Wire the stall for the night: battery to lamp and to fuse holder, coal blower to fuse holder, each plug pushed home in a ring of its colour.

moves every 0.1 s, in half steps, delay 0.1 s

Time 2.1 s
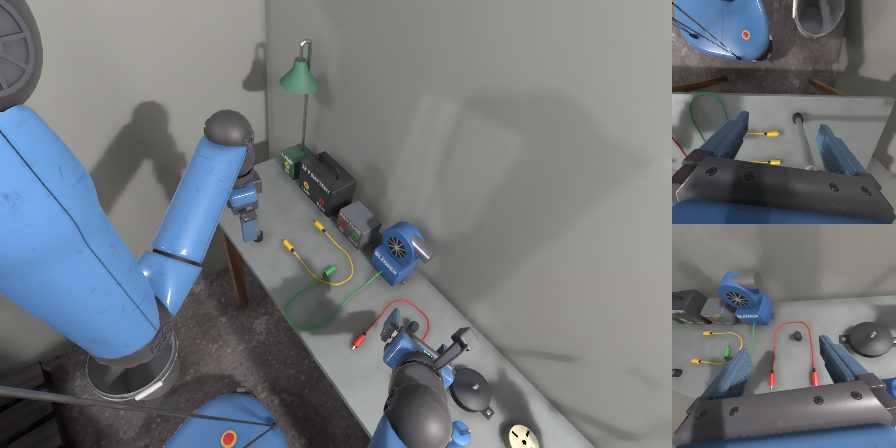C550 R558644305532565569583516447094e502613194 L467646361500600500449500586094e449613288

hold
L500500497501502502500
L499502496502504506491
L500504490503508515500
L500506483505512521490
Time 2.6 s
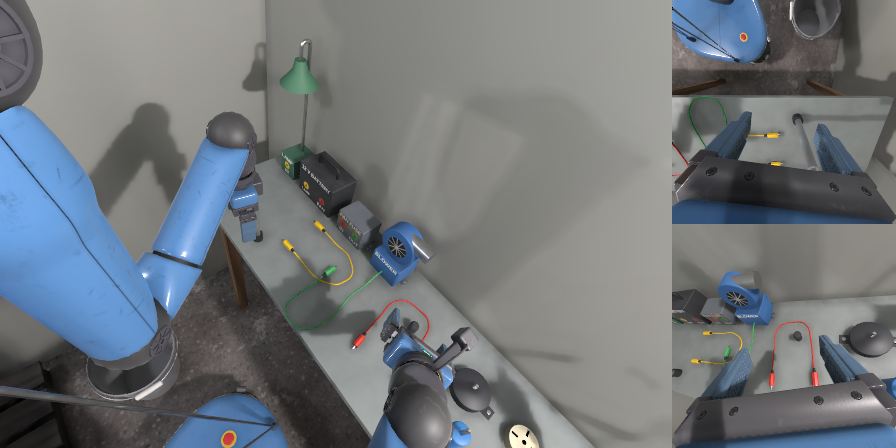C550 R558644305532565569583516447094e502613194 L467647361496600501451497587085e448613287

L499508478509516526500
L498508477508518529492
L498508480508518529500
L500508483508520529492
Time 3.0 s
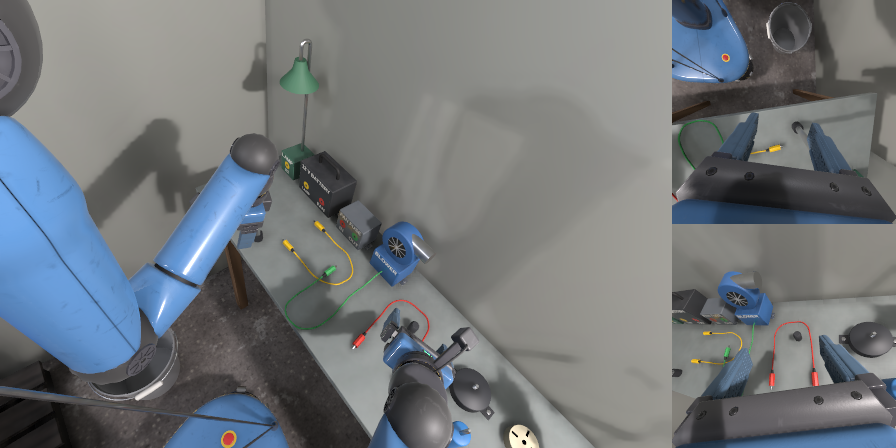C550 R558644305532565569583516447094e502613194 L467648356477597509464483592069e445613283

L501508484507522527500
L503508488507522527491
L504510492507522527500
L506512495506522528490
